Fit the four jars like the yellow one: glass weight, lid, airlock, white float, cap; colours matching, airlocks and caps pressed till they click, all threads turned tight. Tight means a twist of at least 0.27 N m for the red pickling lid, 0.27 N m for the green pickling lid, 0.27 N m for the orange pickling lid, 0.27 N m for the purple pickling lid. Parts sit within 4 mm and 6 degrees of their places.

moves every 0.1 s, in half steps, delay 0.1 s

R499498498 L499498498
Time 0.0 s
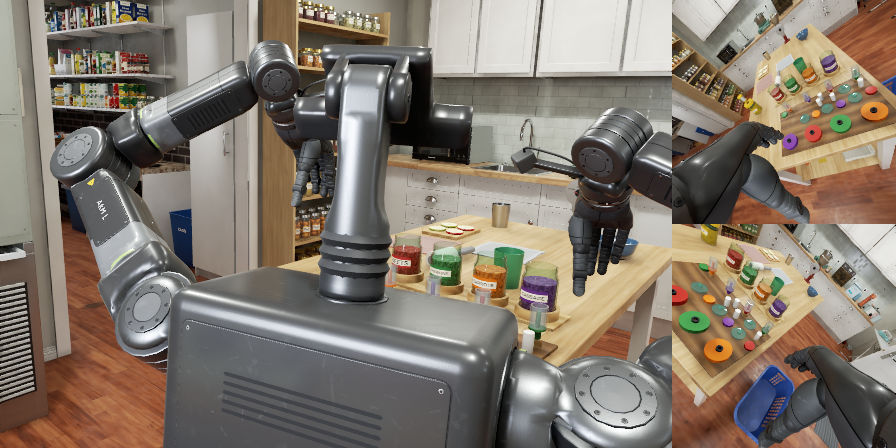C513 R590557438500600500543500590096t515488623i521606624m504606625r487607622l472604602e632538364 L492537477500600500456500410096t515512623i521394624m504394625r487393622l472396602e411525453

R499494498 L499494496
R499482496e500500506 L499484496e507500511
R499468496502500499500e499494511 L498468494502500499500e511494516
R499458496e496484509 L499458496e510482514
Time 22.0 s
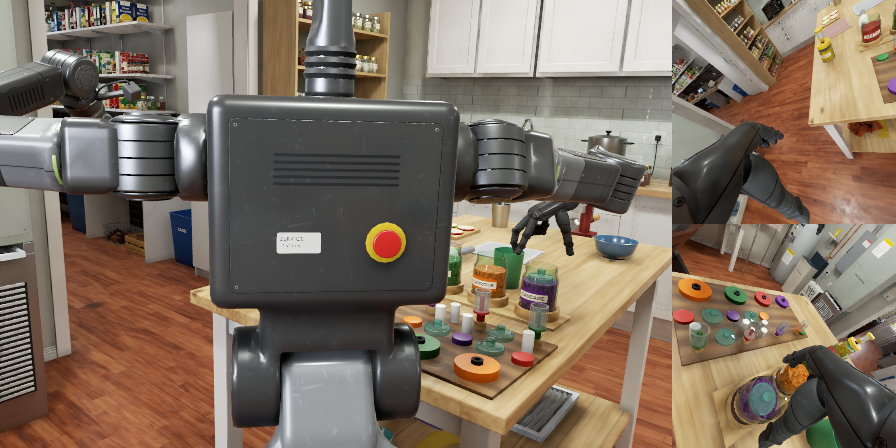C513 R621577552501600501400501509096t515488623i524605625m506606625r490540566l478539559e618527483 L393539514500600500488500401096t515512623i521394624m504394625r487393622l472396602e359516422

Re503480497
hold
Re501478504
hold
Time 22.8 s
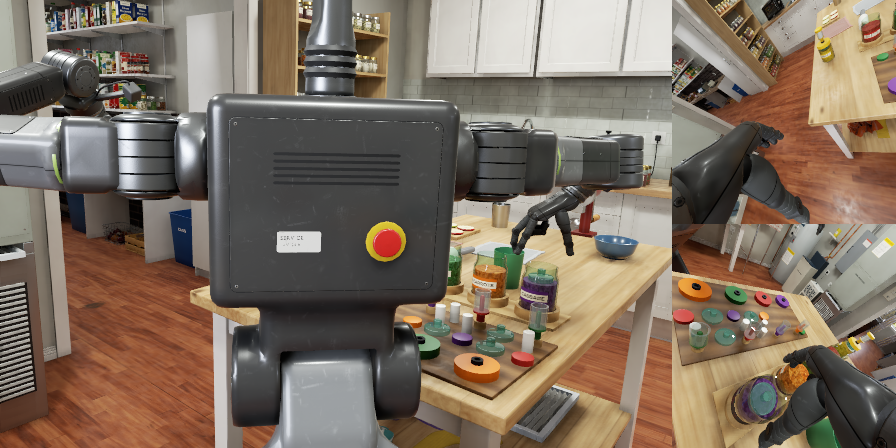C513 R621577552501600501400501510096t515488623i524606624m506606625r490540566l478539559e618519483 L393539514500600500488500401096t515512623i521394624m504394625r487393622l472396602e359515422

hold
hold
R474492497500498500500t500504501i500498501m500498500
R445490494500494500500t500506502m500499500
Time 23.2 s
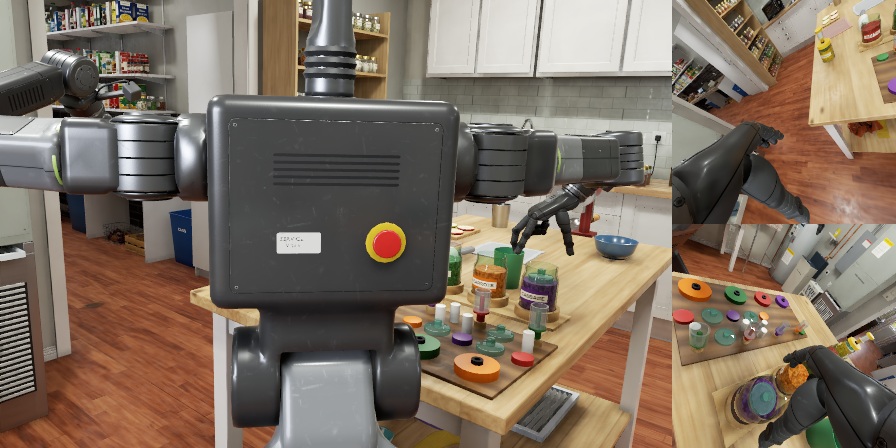C513 R621577552501600501400501510096t515488623i524606624m506606625r490540566l478539559e618519483 L393539514500600500488500401096t515512623i521394624m504394625r487393622l472396602e359516422

R411498491501490502500t500510503i500496501m500497500r500500499l501500499
R385512488501486502500t500501500i500499500m501500500r500500501l501500500e513496480
R374520486500486500500i500499500m500498500r500500501e506496490
R370520488500486500500t500496499r500500501l500500501e498498507
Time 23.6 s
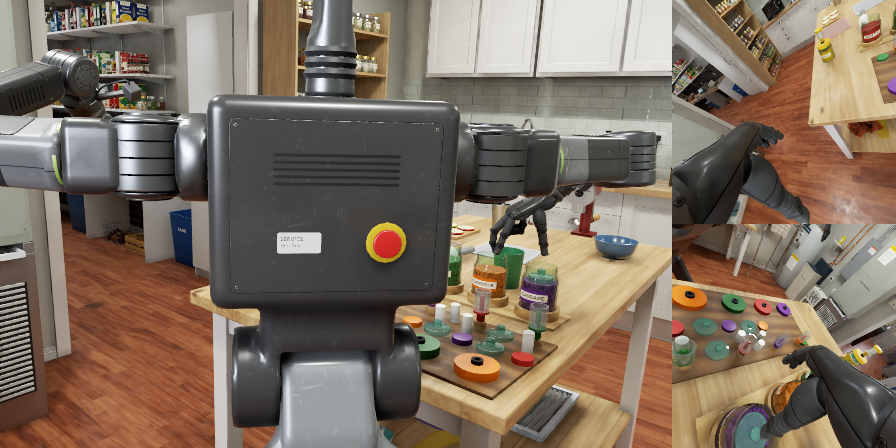C513 R601578551500600501400500502093t515495625i524602625m507604625r490540566l479539559e621517479 L393539514500600500488500401096t515512623i521394624m504394625r487393622l472396602e359516422

R372522487501486502500
R370522488499484502500
R372520487501484502500
R373520489500486500500e471504539
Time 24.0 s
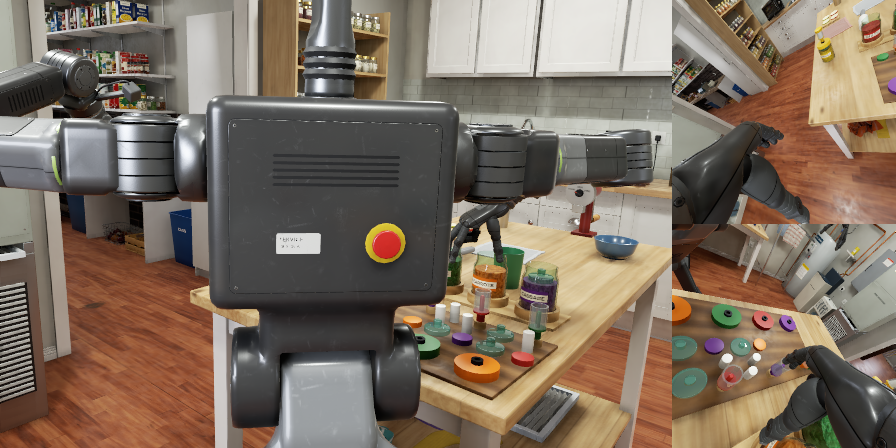C513 R575583548500600500400500491096t515491624i524602625m506603625r490540567l479539560e618519483 L393539514500600500488500401096t515512623i521394624m504394625r487393622l472396602e359516423

R372520487500486500500e465500545
R373520489501486502500e456504551
R372522487501484502500e452510550
R375522488501486502500e442512555
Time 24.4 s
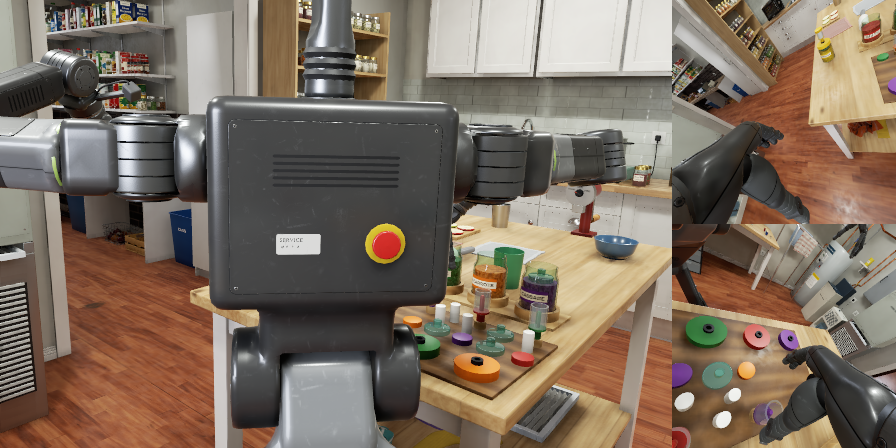C513 R551587546500600500402500482096t515491624i524602625m506603625r490540567l479539560e612519491 L393539514500600500488500401096t515512623i521394624m504394625r487393622l472396602e359516423

R374522486500486500500e436512555
R373520489500486500500e424512558
R375520488501486502500e421514553
R376522486501486502500e412516551
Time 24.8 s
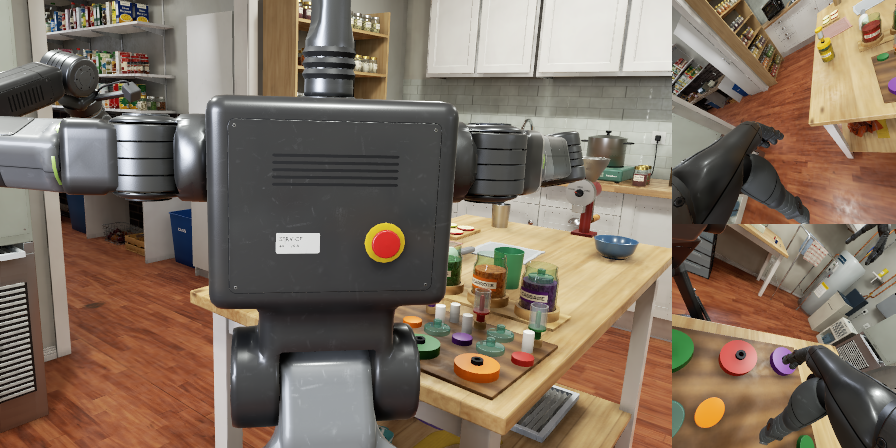C513 R525592545500600500404500472096t515491624i524602625m506603625r490540567l479539560e599521502 L393539514500600500488500401096t515512623i521394624m504394625r487393622l472396602e359516423

R391520488501486502500e416516541
R410524489500488500500
R442530493
R474534495502498501500
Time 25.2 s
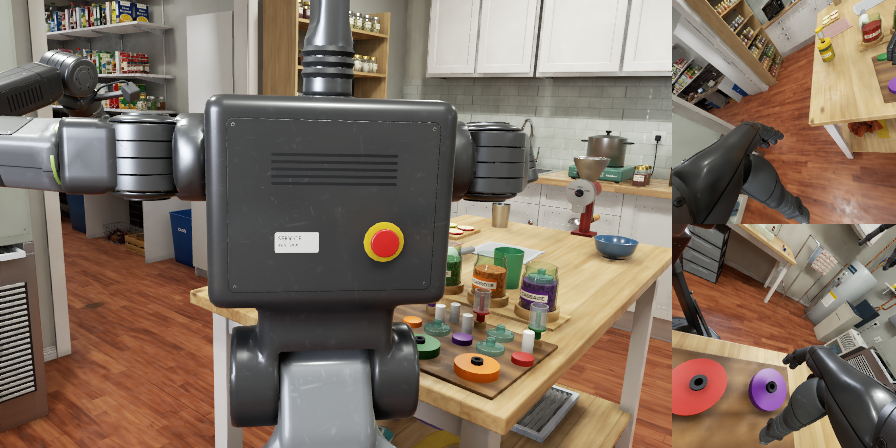C513 R500598542500600499408500462096t515491624i524602625m506603625r490540567l479539560e579526512 L393539514500600500488500401096t515512623i521394624m504394625r487393622l472396602e359516422

R496522499
hold
hold
hold
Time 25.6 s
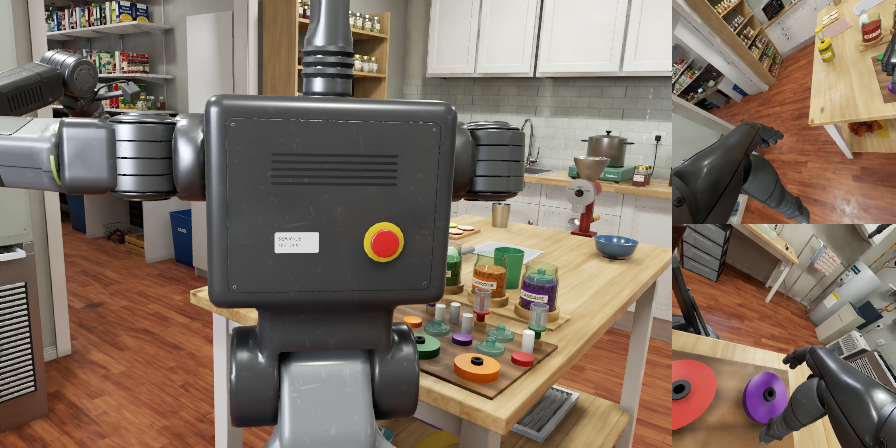C513 R498602542500600500408500462096t515491624i524602625m506603625r490540567l479539560e578528512 L393539514500600500488500401096t515512623i521394624m504394625r487393622l472396602e359515422

hold
hold
hold
R505496496
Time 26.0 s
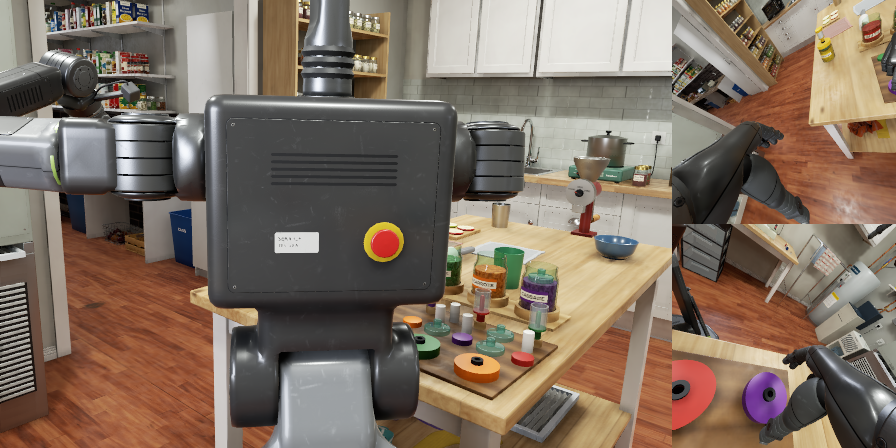C513 R498602542500600500408500462096t515491624i524602625m506603625r490540567l479539560e578528512 L393539514500600500488500401096t515512623i521394624m504394625r487393622l472396602e359516422

hold
hold
hold
R502516499
R502532499
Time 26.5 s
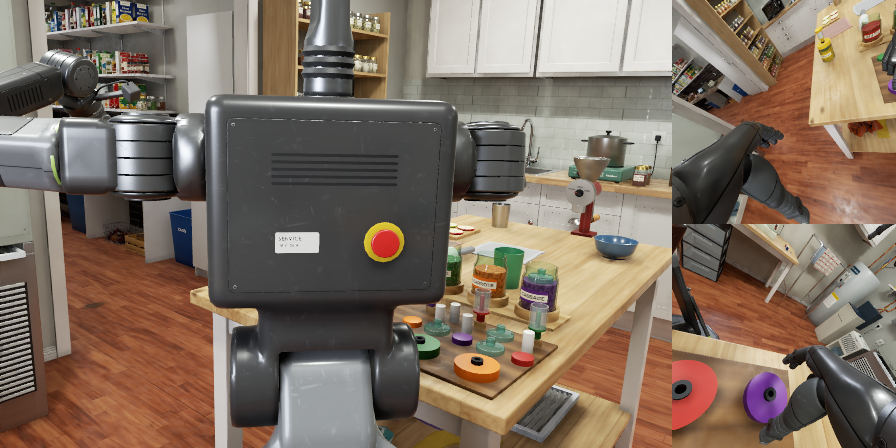C513 R498601542500600500408500462096t515491624i524602625m506603625r490540567l479539560e579528512 L393539514500600500488500401096t515512623i521394624m504394625r487393622l472396602e359516422

R503544497
R503542497
R503532497e486514504
R502520499e490506503
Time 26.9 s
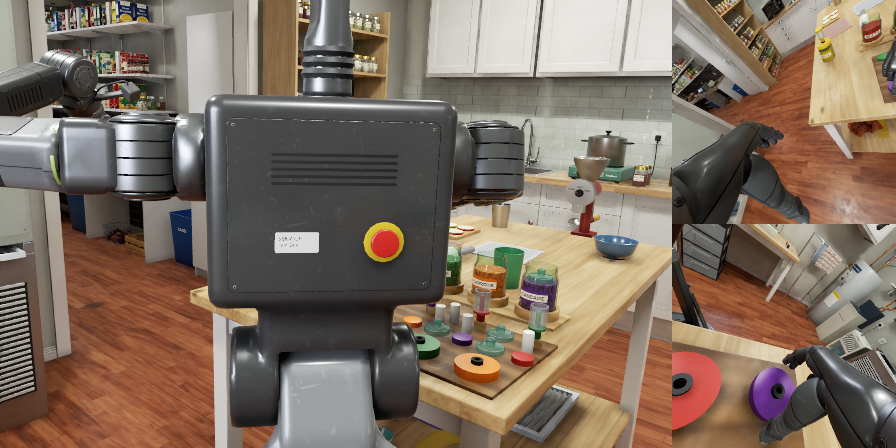C513 R498610542500600500408500462096t515491624i524602625m506603625r490540567l479539560e576534512 L393539514500600500488500401096t515512623i521394624m504394625r487393622l472396602e359516422

R502508499500500500500
R501502498
hold
hold
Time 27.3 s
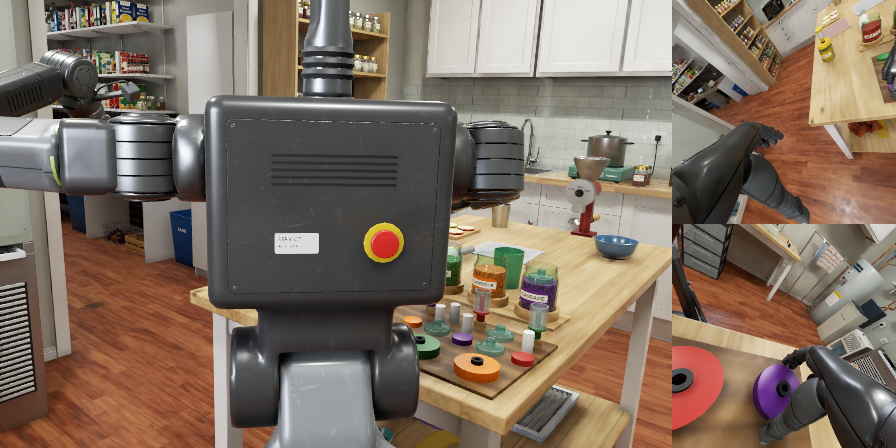C513 R498612542500600500408500462096t515491624i524602625m506603625r490540567l479539560e576534512 L393539514500600500488500401096t515512623i521394624m504394625r487393622l472396602e359516423

R504498499t500503500i500496500m500497500
Rt500505500i500494500m500495500
R503500497t500505500i500494500m500495500
R503500497t500505500i500495500m500495500
Rt500505500i500494500m500495500
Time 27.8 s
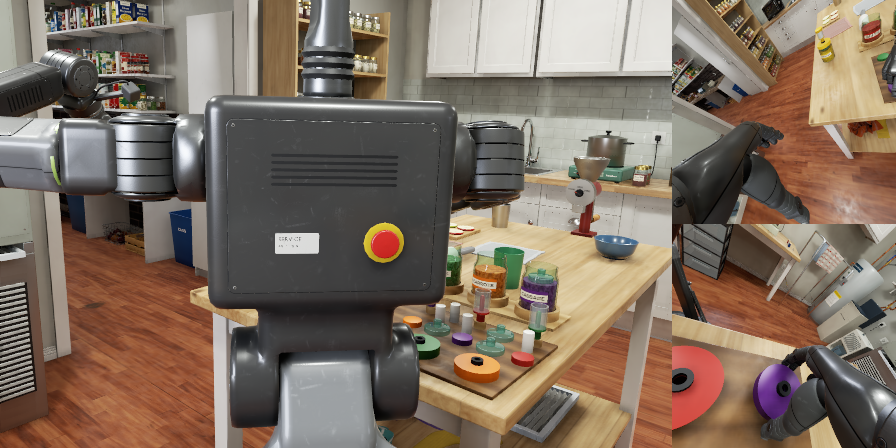C513 R498612542500600500408500462085t515497624i524596625m506598625r490540567l479539560e576534512 L393539514500600500488500401096t515512623i521394624m504394625r487393622l472396602e359516423

Rt500505500i500494500m500495500
Rt500505500i500494500m500495500
Rt499500500i500499500m500495500
Rm500495500
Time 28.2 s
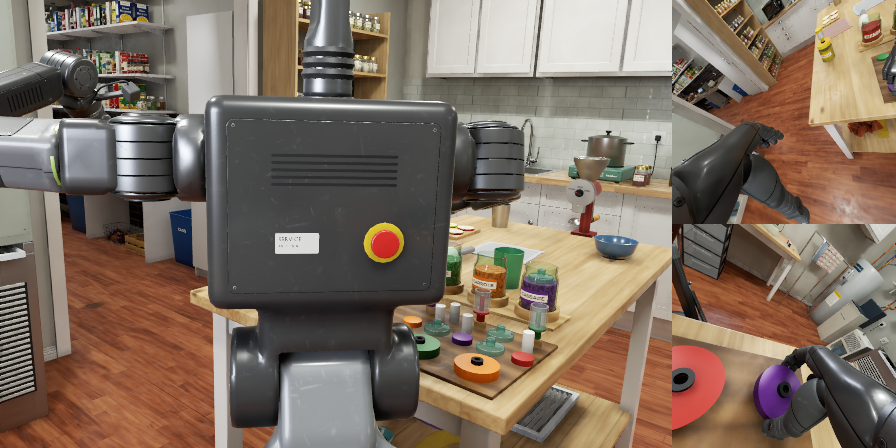C513 R498613542500600500408500462076t515500624i524591625m506592625r490540567l479539560e576534512 L393539514500600500488500401096t515512623i521394624m504394625r487393622l472396602e359516423

Rt500507501i500496501m500498500r500500499
Rt501522500i499490500m500493499r500500497l500501498
Rt502534498i499484500m500488499l501500497
Rt503536497i499482500m500485498r500500497l501500497
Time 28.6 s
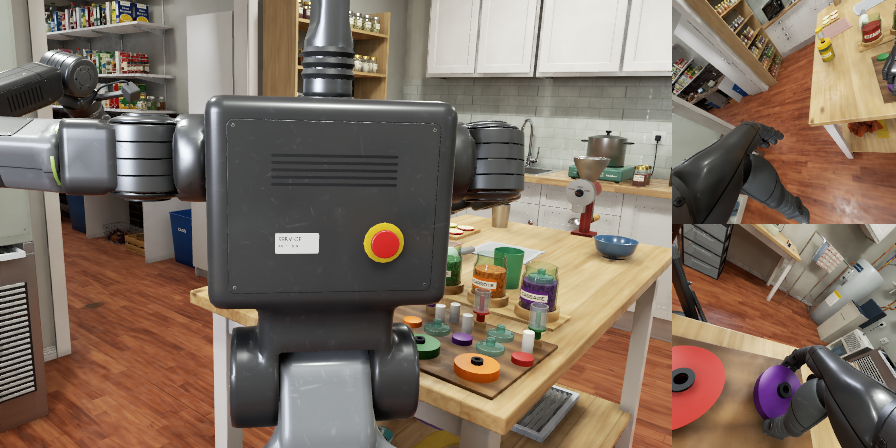C513 R498613542500600500408500462073t515502624i524590625m506591625r490540564l479539558e576534512 L393539514500600500488500401096t515512623i521394624m504394625r487393622l472396602e359516423

Rm500484498r500500497l501500497
R502492499i498481499r500500497
R506468498r500500497l500500498
R513438501500502500500r500500497l500500498
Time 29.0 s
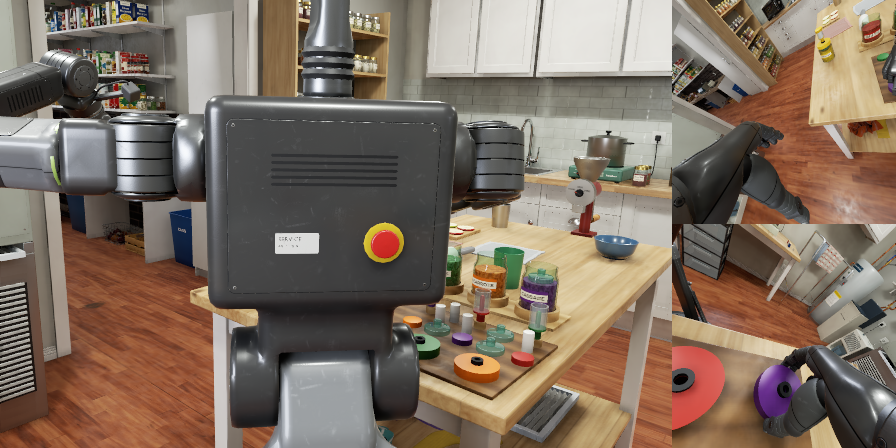C513 R499610542500600500408500462073t515502625i524590626m506590625r490540561l479539555e577533512 L393539514500600500488500401096t515512623i521394624m504394625r487393622l472396602e359516423

R538416502500506500500
R569412504500510500500t502535496i499482499r500501497l500501498e569448479
R599432506500512500500e586454464
R616456508500514500500e584470459
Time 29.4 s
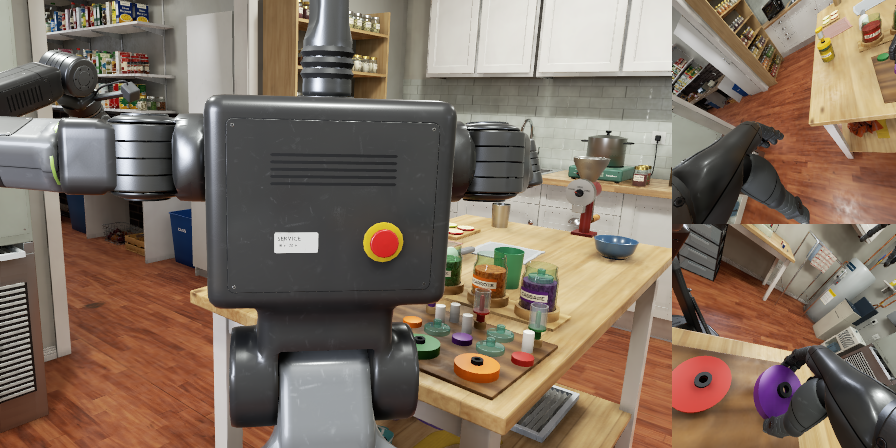C513 R511594543500600500405500467073t515502625i524590625m506590625r490541558l479540553e590523508 L393539514500600500488500401096t515512623i521394624m504394625r487393622l472396602e359515422

R625474510498514501500r499501499l500501499e582484451
R625476512500514500500e577488446
R627476511500514500500e572488443
R627478509500514500500i498482499r500501499l500501499e561490448
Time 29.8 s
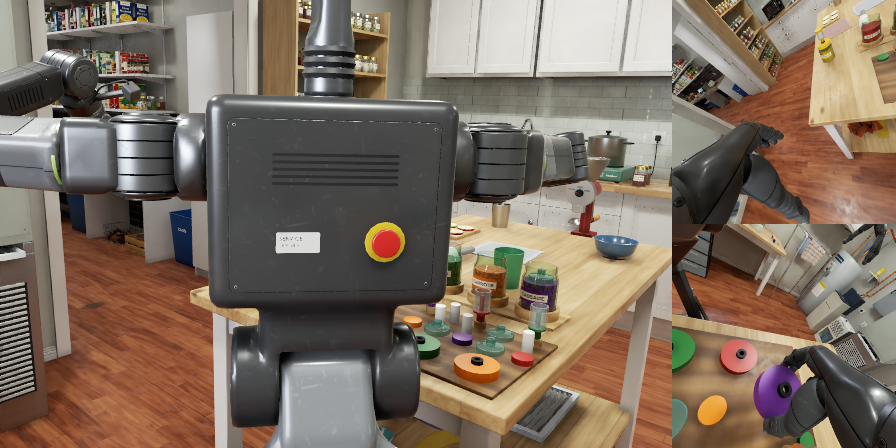C513 R533590545500600501403500476073t515502625i524590625m506590625r490542557l478541552e602521500 L393539514500600500488500401096t515512623i521394624m504394625r487393622l472396602e359515422

R622478508498512501500e552492449
R623474510500514500500e545490453
R623478510499514498500
R625478512499514498500
